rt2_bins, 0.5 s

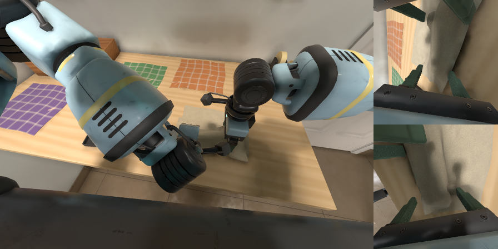R 434 -104 53, 0 0 -100, 100 -9 0, 98. L 418 11 49, 66 -7 -75, -75 7 -66, 64. Base. Head 5 55. Camera 208 6 428, 57 5 -82, 9 -100 0

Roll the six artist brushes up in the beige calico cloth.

0 132 127 128 126 128 128 17 142 128 134 132 187 128 64 128 128 128 128 128
